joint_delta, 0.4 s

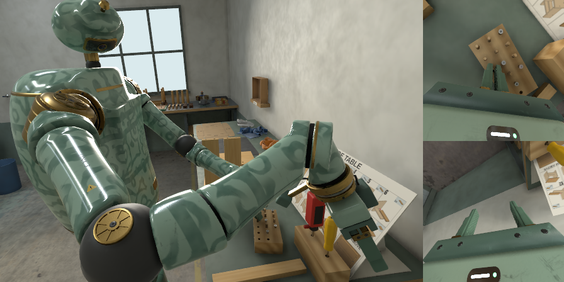R joints 59 56 -49 93 81 -97 72, 567 -407 1126, 48 -13 -87, 26 97 0, 70. L joints 44 -4 -66 62 44 -105 -55, 493 7 891, 36 23 -90, 54 -84 0, 6. Torso joints 463. Base. Camera 293 -711 1443, 6 94 -32, 99 -9 -7

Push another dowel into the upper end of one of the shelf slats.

L516545585640653349475494 B500500500
